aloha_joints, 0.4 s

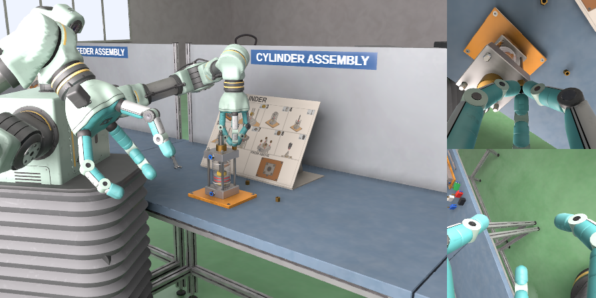R joints 151 83 -112 116 -130 109 5, 445 -481 307, 65 -11 -75, -74 13 -66, 86, tips 0 -51 147, 45 25 147, -45 25 147. L joints 105 52 -84 110 -122 129 56, 442 269 176, 0 0 -100, 73 68 0, 5, tips 0 11 146, 9 -5 147, -9 -5 146. Torso joints 251. Base. Camera 695 -1114 504, -20 95 -24, 98 20 -2
[1.834, 0.912, -1.474, 1.921, -2.127, 2.258, 0.985, 0.04, 0.000, 0.011, 0.146, 0.009, -0.005, 0.147, -0.009, -0.005, 0.146, 2.630, 1.447, -1.963, 2.018, -2.264, 1.897, 0.086, 0.61, 0.000, -0.051, 0.147, 0.045, 0.025, 0.147, -0.045, 0.025, 0.147, 0.251, 0.000, 0.000, 0.000]

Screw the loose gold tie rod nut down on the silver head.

[1.881, 0.919, -1.583, 1.933, -2.049, 2.136, 0.233, 0.00, 0.000, 0.011, 0.146, 0.009, -0.005, 0.147, -0.010, -0.006, 0.146, 2.628, 1.445, -1.964, 2.016, -2.263, 1.895, 0.087, 0.61, 0.000, -0.051, 0.147, 0.045, 0.025, 0.147, -0.045, 0.025, 0.147, 0.251, 0.000, 0.000, 0.000]
